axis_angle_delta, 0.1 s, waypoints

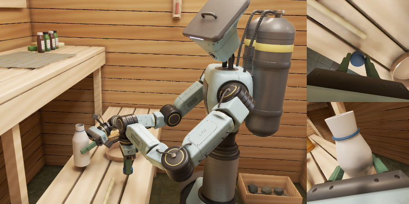R 662 110 111, 68 65 -35, 69 -73 -1, 72. L 436 182 61, 0 -1 -100, 33 -95 1, 41. Camera 296 1260 707, 3 -95 -30, -100 -4 3

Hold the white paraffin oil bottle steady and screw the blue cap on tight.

right position: -0.9 0.0 1.7; rotation: 0.03 -0.06 1.00 2.0; gripper: 6.8
left position: -0.1 0.1 2.3; rotation: 0.02 0.00 1.00 4.8; gripper: 3.8
